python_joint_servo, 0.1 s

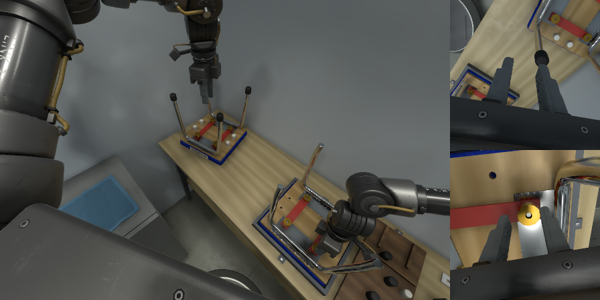R joints 78 32 -114 119 -70 -19 105, 364 -231 92, -8 -3 -100, -94 35 6, 36. L joints 123 21 -126 81 -72 34 -125, 601 250 410, 0 -1 -100, 100 -2 0, 29. Torso joints 821. Base. Camera 124 26 753, 61 21 -76, 32 -95 0
right.servo_j([1.365, 0.564, -1.991, 2.077, -1.220, -0.327, 1.837])
right.gripper.move(0.036)
left.servo_j([2.139, 0.364, -2.203, 1.405, -1.251, 0.588, -2.189])
left.gripper.move(0.029)
torso.move(0.821)
base.move(0.000, 0.000, 0.000)

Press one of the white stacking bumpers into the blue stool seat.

right.servo_j([1.405, 0.653, -1.997, 2.080, -1.202, -0.299, 1.684])
right.gripper.move(0.033)
left.servo_j([2.138, 0.362, -2.202, 1.406, -1.250, 0.587, -2.186])
